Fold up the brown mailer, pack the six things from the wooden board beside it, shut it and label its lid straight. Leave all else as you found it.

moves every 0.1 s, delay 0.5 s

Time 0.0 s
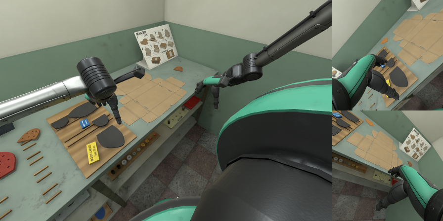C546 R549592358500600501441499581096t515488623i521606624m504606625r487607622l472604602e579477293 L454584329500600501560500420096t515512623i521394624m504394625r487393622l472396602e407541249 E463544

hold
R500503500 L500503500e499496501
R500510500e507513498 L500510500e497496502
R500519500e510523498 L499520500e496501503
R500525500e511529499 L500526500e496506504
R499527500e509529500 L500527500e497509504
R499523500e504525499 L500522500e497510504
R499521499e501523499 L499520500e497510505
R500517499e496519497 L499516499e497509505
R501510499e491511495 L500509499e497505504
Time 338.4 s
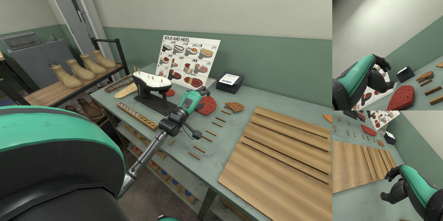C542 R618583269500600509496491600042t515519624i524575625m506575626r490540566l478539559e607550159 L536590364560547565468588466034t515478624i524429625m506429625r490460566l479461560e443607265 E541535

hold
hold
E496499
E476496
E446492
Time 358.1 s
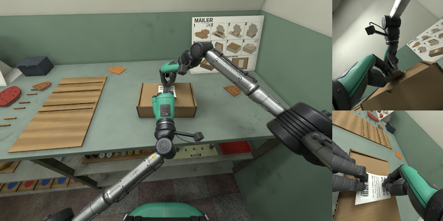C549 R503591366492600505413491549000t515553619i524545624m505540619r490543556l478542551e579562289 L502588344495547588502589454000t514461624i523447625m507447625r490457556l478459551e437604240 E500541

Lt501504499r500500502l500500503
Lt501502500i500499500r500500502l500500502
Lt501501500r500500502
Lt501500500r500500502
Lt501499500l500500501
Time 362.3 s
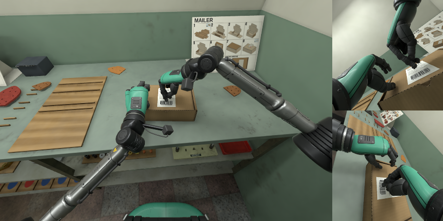C549 R503586341492600505413491549000t515553619i524546624m505540619r490543556l478542551e593565281 L481586345500558581500581442034t515484626i523435626m507435625r490460566l479461559e420601235 E500541

R549493510499507500500t498477503i499513500m501519503r500500502l500500502 L451497504505499499500t501485500i500499500e468484482
R549495510500508500500l500500502 L451498504505498499500e471483481
R549496510500508499500r500500502 L451498505505498499500e475484481
R550495510500507499500r500500502l500500501 L452498505504498498500e480485481
R550496510500507500500 L452498505504498498500t500499500e484488481
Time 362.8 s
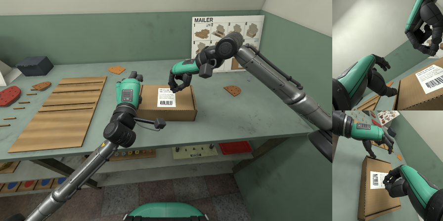C549 R518577344492600505415491552021t516532623i525569625m506565624r490541562l479540556e601560276 L470577346499556583502583444056t514495624i523424626m506423625r490460566l479461559e411596234 E500541

R550495510500508500500r500499501 L462498503504498499500e490492485
R549495510499508500500l501499501 L480500502e496497492
R539496508499506499500 Le500500498
R520499504
R505500500
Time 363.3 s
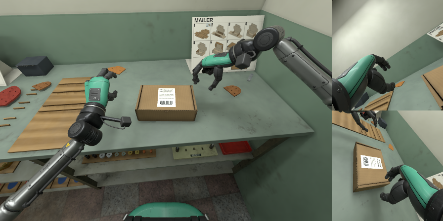C549 R544574350493600506423491563045t515517624i524577625m507577625r490541565l478540559e612556267 L445576349499549587505587451046t515484624i523423626m507423625r490460566l479461559e398588224 E500541

hold
hold
R478502504500497500500t500505500i500495500m500495500
R456504509501494500500
R444506511500492500500t500505500i500495500m500495500
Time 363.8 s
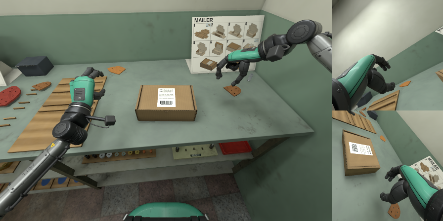C549 R561573353494600506429491570045t515517624i524577625m507577625r490540566l479539560e616553263 L437575349498547588506588453045t515483624i523423626m507423625r490460566l479461559e397587222 E500541

R445505510500492500500t500505500i500496500m500495500 L499500500
R446505509500493500500t500504500i500496500m500495500e471504527
R447505509501493500500t500505500i500496500m500495500e470502526
R447505510501493500500t500505500i500496500m500495500e467501525
R447506510501493501500t500505500i500496500m500495500
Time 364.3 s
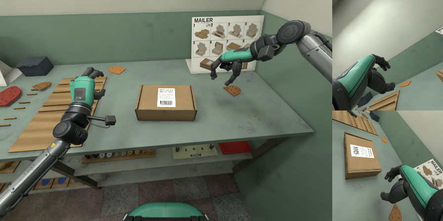C549 R550574355494600506425491566037t515521625i524573625m507572625r490540566l479539560e609556271 L437575349498547588506588453045t515483624i523423626m507423625r490460566l479461559e397587222 E500541

R447508509501494501500t500505500i500496500m500495500
R449512508501495500500t500505500i500496500m500495500
R451517506t500505500i500495500m500495500
R455522504t500505500i500495500m500495500
R471523502t500505500i500495500m500495500
